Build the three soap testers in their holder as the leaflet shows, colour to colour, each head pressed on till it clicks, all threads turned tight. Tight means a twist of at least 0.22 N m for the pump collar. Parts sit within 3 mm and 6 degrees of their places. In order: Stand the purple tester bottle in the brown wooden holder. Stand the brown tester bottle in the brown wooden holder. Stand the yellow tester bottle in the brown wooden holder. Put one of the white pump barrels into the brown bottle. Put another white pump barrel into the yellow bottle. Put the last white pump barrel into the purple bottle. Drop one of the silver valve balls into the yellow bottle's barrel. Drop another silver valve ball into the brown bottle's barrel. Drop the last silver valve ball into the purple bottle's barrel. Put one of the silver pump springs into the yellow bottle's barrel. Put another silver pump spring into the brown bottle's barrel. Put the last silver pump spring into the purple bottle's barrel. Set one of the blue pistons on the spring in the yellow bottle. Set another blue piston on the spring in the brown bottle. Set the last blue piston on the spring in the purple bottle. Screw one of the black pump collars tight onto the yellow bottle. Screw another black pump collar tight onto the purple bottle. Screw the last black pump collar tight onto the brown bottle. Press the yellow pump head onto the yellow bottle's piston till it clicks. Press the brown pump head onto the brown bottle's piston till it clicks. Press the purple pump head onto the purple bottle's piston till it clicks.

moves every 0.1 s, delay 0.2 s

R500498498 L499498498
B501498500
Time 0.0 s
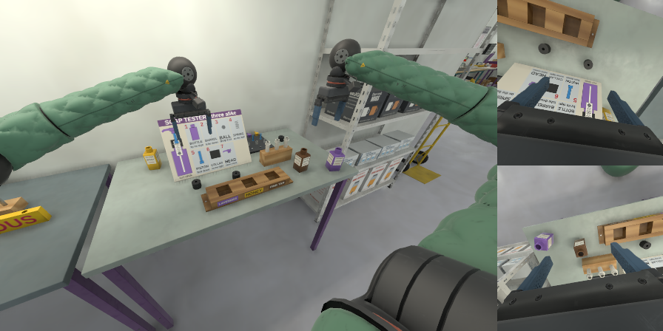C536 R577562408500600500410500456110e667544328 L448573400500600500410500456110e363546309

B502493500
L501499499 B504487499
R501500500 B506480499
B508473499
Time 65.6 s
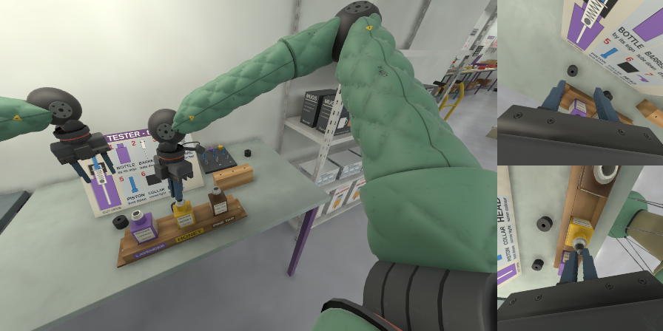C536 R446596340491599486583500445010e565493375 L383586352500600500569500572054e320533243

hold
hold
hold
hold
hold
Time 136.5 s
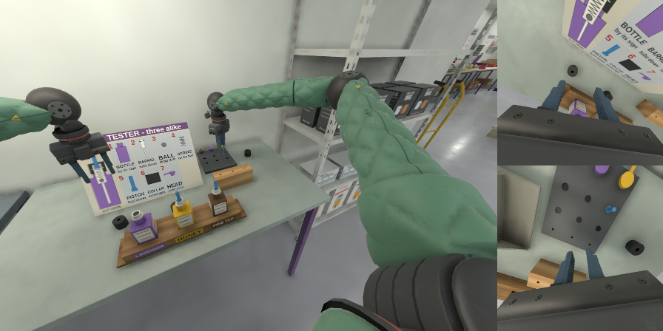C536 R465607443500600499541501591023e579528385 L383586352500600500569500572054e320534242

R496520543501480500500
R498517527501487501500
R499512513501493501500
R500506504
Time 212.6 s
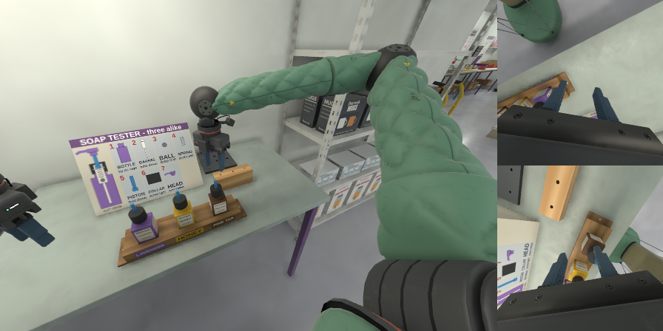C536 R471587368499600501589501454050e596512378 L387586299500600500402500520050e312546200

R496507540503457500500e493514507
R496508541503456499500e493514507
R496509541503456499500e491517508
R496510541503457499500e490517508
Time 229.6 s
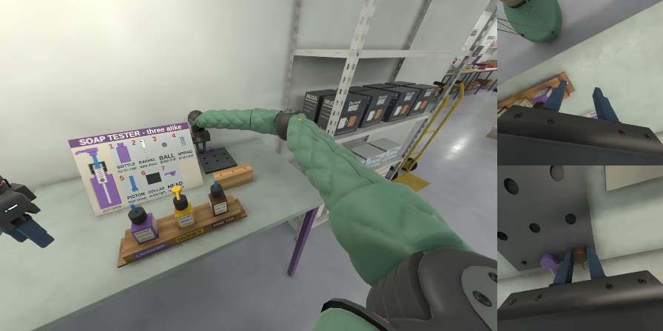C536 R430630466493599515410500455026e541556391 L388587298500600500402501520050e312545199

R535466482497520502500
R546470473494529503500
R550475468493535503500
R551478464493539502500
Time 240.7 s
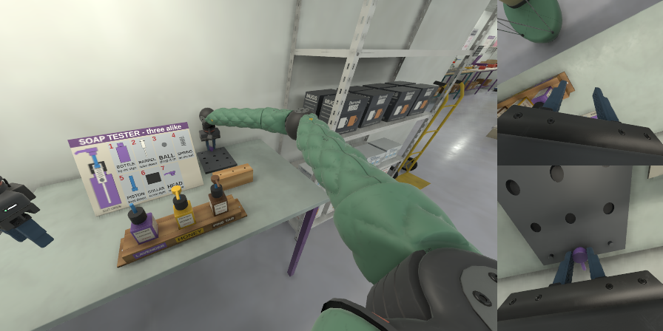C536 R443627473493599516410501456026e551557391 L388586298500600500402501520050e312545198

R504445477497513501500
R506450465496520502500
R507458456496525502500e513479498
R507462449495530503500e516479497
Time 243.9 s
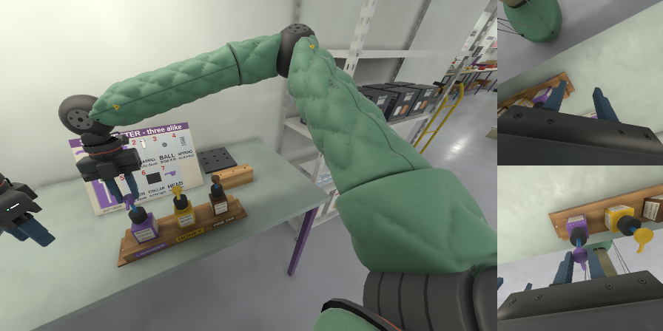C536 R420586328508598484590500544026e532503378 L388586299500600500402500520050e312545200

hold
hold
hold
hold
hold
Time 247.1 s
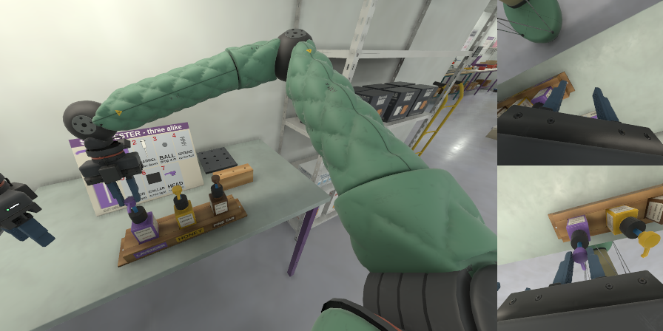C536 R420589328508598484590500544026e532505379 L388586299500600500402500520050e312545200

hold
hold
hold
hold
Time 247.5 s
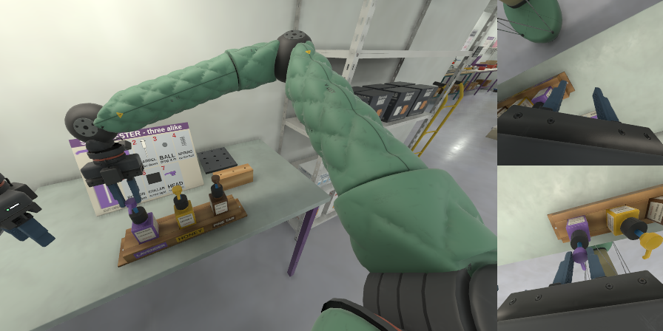C536 R420590328508598484590500544032e531505379 L388586299500600500402500520050e312545200

hold
R501489499
R502476499
R507462497e508485495
R515455494e515481494
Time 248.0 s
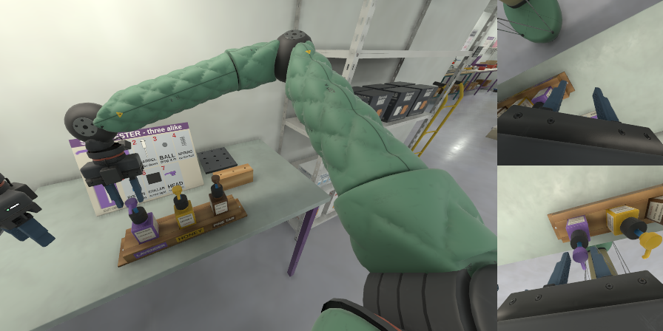C536 R420589328508598484590500544038e532505379 L388586299500600500402501520050e312545200

R529459490e525483496
R538469488e532488498
R536479489
R525488492
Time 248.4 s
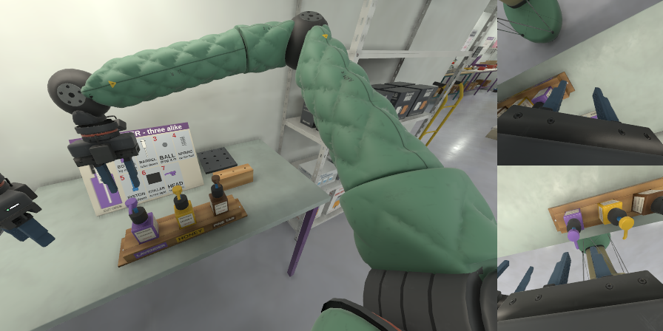C536 R426573326508598484590500544038e540496376 L388586299501600500402501520050e313545200

R513494495
hold
hold
hold
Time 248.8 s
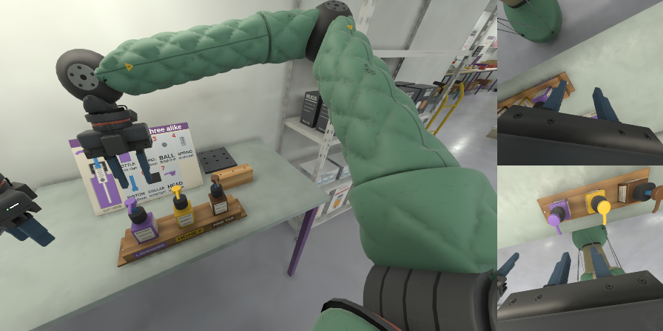C536 R436567323508598484590500544038e549493375 L388586299500600500402500520050e312545200

hold
hold
hold
R502498499
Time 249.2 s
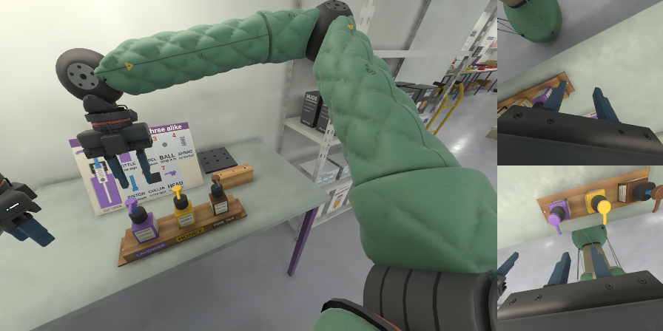C536 R437567322508598484590500544038e549493375 L388586299501600500402501520050e312545200

hold
hold
R502499500
hold
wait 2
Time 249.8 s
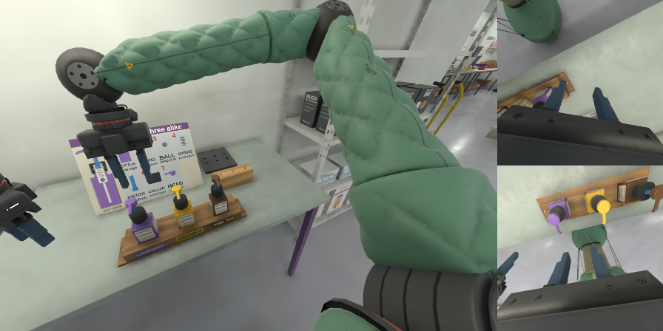C536 R437566322508598484590500544038e550493375 L388586299500600500402501520050e312545200

hold
hold
hold
hold
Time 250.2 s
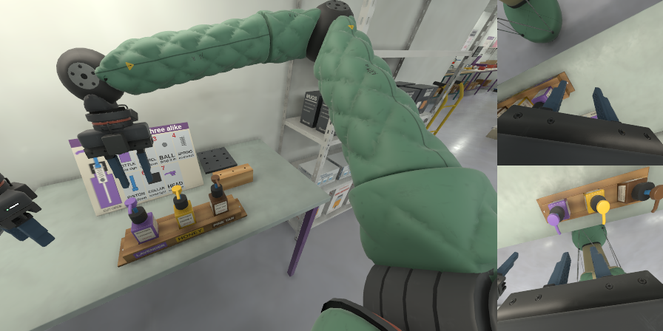C536 R437567323508598484590500544038e550493375 L388586299500600500402500520050e312545200

hold
hold
hold
hold
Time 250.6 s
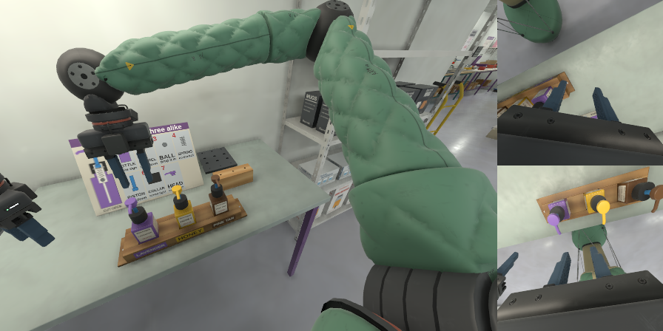C536 R437567323508598484590500544038e550493375 L388586299500600500402500520050e312545200

done
